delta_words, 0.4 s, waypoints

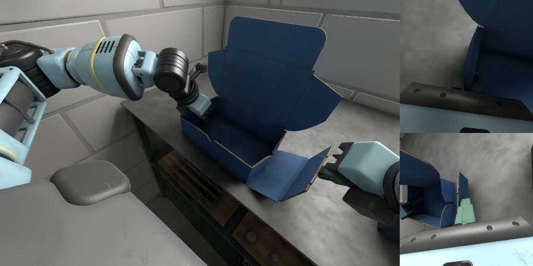R 233 256 156, 1 77 63, 77 40 -50, 0. L 11 322 403, 35 88 34, 69 0 -72, 10. Base. Head 37 44. Camera 342, 0 70 72, 100 0 0

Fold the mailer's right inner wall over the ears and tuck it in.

R left 28 up 17 away 31 tipaway 0 open 57 L right 1 down 10 away 1 tipaway 1 close 1 B500500500
